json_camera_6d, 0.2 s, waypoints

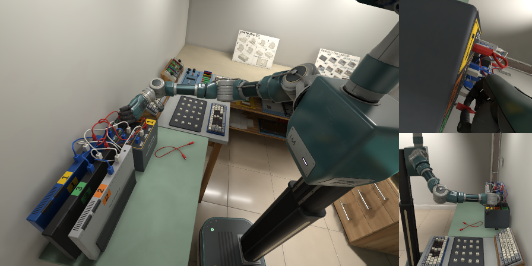R -347 -59 781, -94 33 0, 24 69 -69, 0, tips 17 35 106, 19 55 108, 7 45 63, -10 43 56, -22 42 51. Base. Camera 716, 16 -72 -68
{"arm": {"position": [-0.347, -0.059, 0.781], "rotation": [0.224, 0.648, 0.728, 0.240, 0.688, -0.685], "gripper": 0.000, "thumb": [0.017, 0.035, 0.106], "index": [0.019, 0.055, 0.108], "middle": [0.007, 0.045, 0.063], "ring": [-0.010, 0.043, 0.056], "little": [-0.022, 0.042, 0.051]}, "base": [0.000, 0.000, 0.000]}

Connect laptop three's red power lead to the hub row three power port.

{"arm": {"position": [-0.347, -0.053, 0.786], "rotation": [0.281, 0.654, 0.703, 0.241, 0.661, -0.711], "gripper": 0.000, "thumb": [0.020, 0.052, 0.097], "index": [0.023, 0.038, 0.096], "middle": [0.007, 0.045, 0.063], "ring": [-0.010, 0.043, 0.055], "little": [-0.022, 0.042, 0.051]}, "base": [0.000, 0.000, 0.000]}
